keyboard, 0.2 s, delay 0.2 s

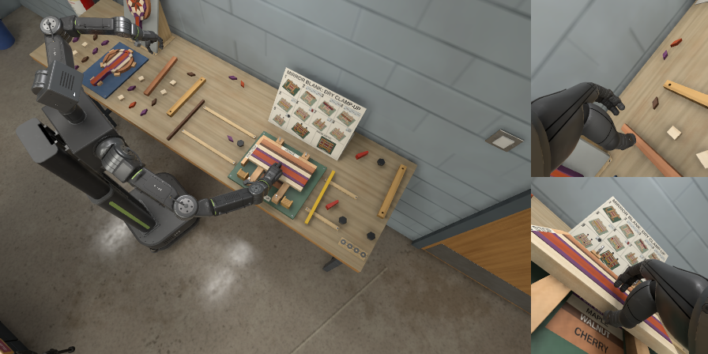R 42 1293 585, 29 86 43, 48 -51 71, 40, tips 13 13 104, 20 65 105, 6 66 105, -8 34 56, -18 33 50. L -554 1125 1182, 0 100 0, -75 0 -66, 40, tips 13 -13 104, 20 -66 105, 5 -65 105, -9 -34 55, -18 -33 50. Base. Camera 1355, 0 92 39, 100 0 0

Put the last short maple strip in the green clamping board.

R> x1 thumb 0 0 1 L> x1
